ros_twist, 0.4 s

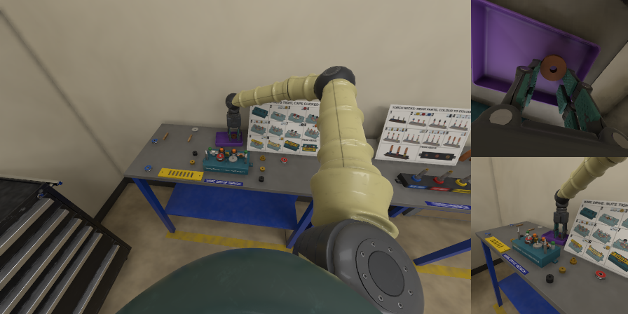R 810 -521 44, -1 0 -100, -52 -85 1, 38. Base. Head -35 45. Camera 118 -48 701, 58 -40 -71, -57 -82 0

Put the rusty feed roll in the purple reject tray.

twist: {linear: {x: -0.001, y: 0.000, z: -0.045}, angular: {x: 0.02, y: 0.00, z: 0.00}}
gripper: {position: 0.029}
cmd_vel: {linear: {x: 0.000, y: 0.000}, angular: {z: 0.000}}
head: {pan: 0.00, tilt: 0.00}
